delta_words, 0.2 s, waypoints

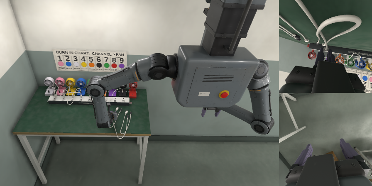R 588 1007 1022, 0 100 0, 100 0 7, 94. L -129 1084 1068, 12 55 83, -99 0 14, 15. Base. Camera 1133, 4 63 77, 100 -7 0

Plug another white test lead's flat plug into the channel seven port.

R right 0 L right 4 down 4 away 3 cw 4 close 15
